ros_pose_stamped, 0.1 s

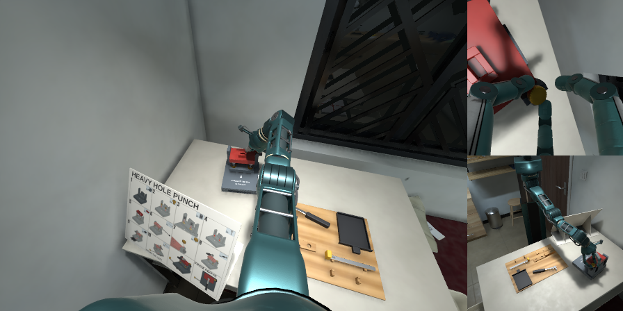R 684 311 156, 48 29 -83, 80 -52 28, 32, tips 0 -25 153, 20 12 152, -21 12 153. Base. Head 34 46. Camera 97 46 742, 58 39 -71, 56 -83 0
pose: {position: {x: 0.6839, y: 0.3105, z: 0.1560}, orientation: {x: -0.822, y: -0.488, z: -0.294, w: 0.004}}
gripper: {position: 0.0318}
thumb: {thumb_x: 0.0000, thumb_y: -0.0247, thumb_z: 0.1525}
index: {index_x: 0.0204, index_y: 0.0118, index_z: 0.1519}
middle: {middle_x: -0.0211, middle_y: 0.0122, middle_z: 0.1527}
base: {forward: 0.0000, left: 0.0000, turn_left: 0.000}
head: {pan: 0.596, tilt: 0.794}

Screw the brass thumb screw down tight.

pose: {position: {x: 0.6840, y: 0.3101, z: 0.1558}, orientation: {x: -0.823, y: -0.487, z: -0.293, w: 0.003}}
gripper: {position: 0.0314}
thumb: {thumb_x: 0.0000, thumb_y: -0.0237, thumb_z: 0.1525}
index: {index_x: 0.0205, index_y: 0.0118, index_z: 0.1519}
middle: {middle_x: -0.0208, middle_y: 0.0120, middle_z: 0.1526}
